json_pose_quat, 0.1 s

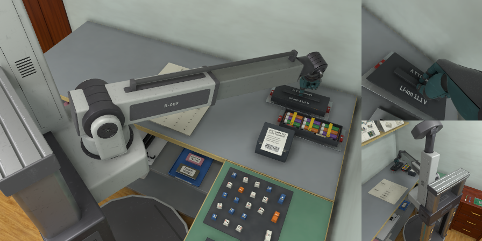R 890 -125 59, -17 -6 -98, 91 38 -18, 0, tips 15 47 121, 16 68 123, 7 33 71, -8 29 64, -17 31 57. Base. Camera -142 -660 1030, 40 55 -73, 80 -60 -2
{"arm": {"position": [0.890, -0.125, 0.059], "rotation": [0.057, -0.551, -0.829, 0.072], "gripper": 0.000, "thumb": [0.015, 0.047, 0.121], "index": [0.016, 0.068, 0.123], "middle": [0.007, 0.033, 0.071], "ring": [-0.008, 0.029, 0.064], "little": [-0.017, 0.031, 0.057]}, "base": [0.000, 0.000, 0.000]}

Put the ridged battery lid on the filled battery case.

{"arm": {"position": [0.891, -0.125, 0.059], "rotation": [0.053, -0.552, -0.830, 0.069], "thumb": [0.017, 0.063, 0.113], "index": [0.018, 0.050, 0.119], "middle": [0.007, 0.032, 0.071], "little": [-0.017, 0.031, 0.059]}}
